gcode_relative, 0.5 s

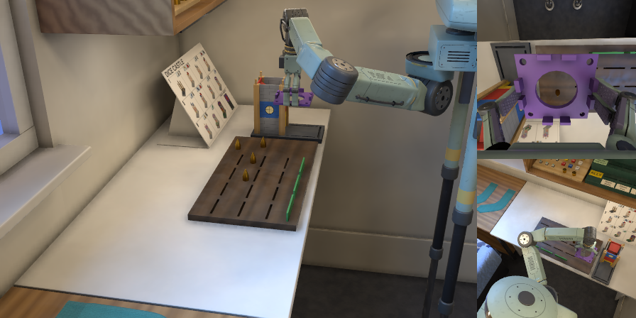R 614 -83 195, 0 0 -100, 3 100 0, 113. Base. Camera 410 1566 770, 21 -88 -43, -98 -22 -3

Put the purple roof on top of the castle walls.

G91 G1 X52.7 Y-78.9 Z38.8 A0.0 B0.1 C0.5 S103.9
